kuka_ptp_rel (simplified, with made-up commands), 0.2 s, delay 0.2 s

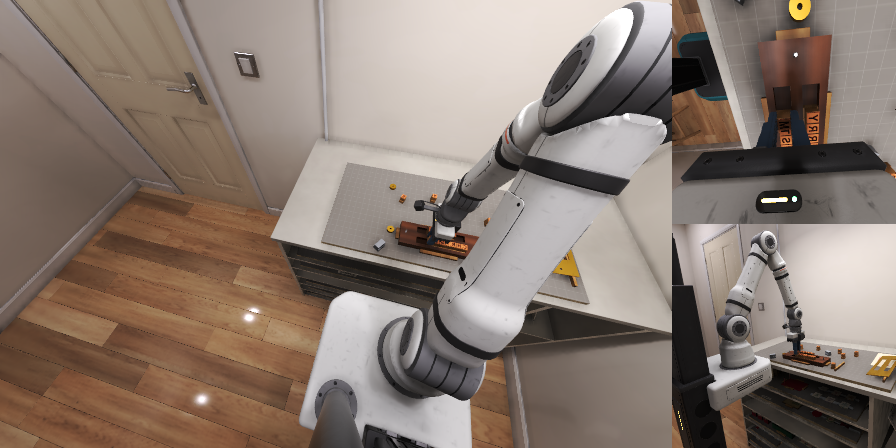R joints 8 25 135 1 20 -99, 422 -47 915, 0 1 -100, 100 1 0, 18. Torso joints 557. Base. Camera -9 168 1574, 52 14 -84, 26 -97 0

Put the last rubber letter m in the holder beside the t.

PTP_REL {A1 0.00, A2 0.83, A3 -0.01, A4 0.04, A5 -0.82, A6 -0.05}
GRIP(0.0)
